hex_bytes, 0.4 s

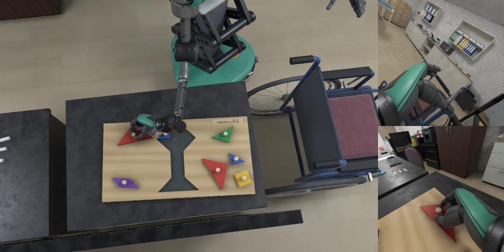R -229 1307 339, -55 72 -42, -61 -1 79, 7, tips 15 32 125, 15 65 125, 6 43 74, -10 40 66, -21 39 60. L 591 1063 766, -24 20 -95, -96 9 26, 96, tips 15 12 123, 21 -106 124, 4 -106 125, -13 -107 122, -28 -104 102. Camera 1354, 0 96 28, 100 0 0

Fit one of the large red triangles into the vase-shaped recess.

800800800800800800FFF8018287F68017E97F7800800800800800800800800800800800800800800800000800800800800800800800800800800800800800800800
